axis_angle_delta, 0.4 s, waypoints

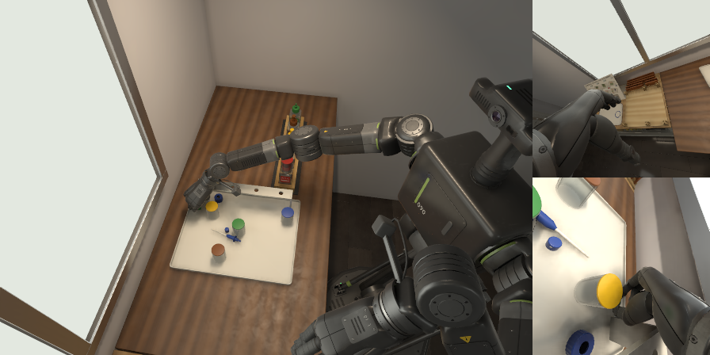R 657 -441 28, 14 -32 -94, 82 56 -7, 3, tips 15 33 124, 16 58 126, 6 44 68, -10 40 60, -21 40 55. L 480 235 560, 0 0 -100, -100 0 0, 96, tips 15 12 123, 21 -106 124, 4 -106 125, -13 -107 122, -28 -104 102. Base. Camera 618 339 1154, -17 -59 -79, -96 28 0

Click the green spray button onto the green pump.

right position: 0.6 1.0 4.9; rotation: 0.15 0.85 0.50 0.5; gripper: 0.1; thumb: 0.2 1.3 -0.4; index: 0.2 -1.2 -0.4; middle: 0.0 0.0 -0.4; ring: 0.0 0.1 -0.3; little: 0.0 0.1 -0.3
left position: 0.0 0.0 0.0; rotation: -0.74 -0.67 -0.06 0.3
base: 0.0 0.0 0.0
